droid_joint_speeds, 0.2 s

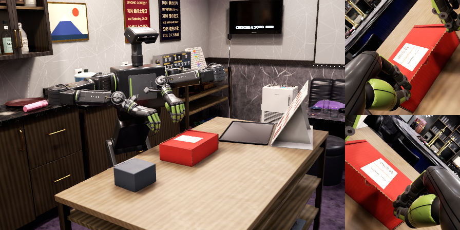R joints 88 55 -93 118 56 -30 36, 499 -83 121, 28 29 -91, 63 66 40, 0, tips 14 40 125, 21 49 125, 5 50 125, -12 51 122, -28 53 109. L joints 99 25 -97 135 46 -103 110, 409 49 127, 25 3 -97, -97 -6 -25, 0, tips 15 -44 124, 22 -54 125, 4 -50 125, -13 -51 122, -27 -53 109. Torso joints 348. Base. Camera 1978 -638 592, -89 38 -25, 40 91 -3

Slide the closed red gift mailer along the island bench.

[0.00, 0.00, 0.00, 0.00, 0.00, 0.00, 0.00, 1.00, -0.004, -0.004, -0.005, 0.000, 0.000, 0.000, 0.000, 0.000, 0.000, 0.000, 0.000, 0.000, 0.000, 0.000, 0.000, 0.00, 0.00, 0.00, 0.00, 0.00, 0.00, 0.00, 1.00, 0.000, 0.000, 0.000, 0.000, 0.000, 0.000, 0.000, 0.000, 0.000, 0.000, 0.000, 0.000, 0.000, 0.000, 0.000, 0.000, 0.000, 0.000, 0.00]
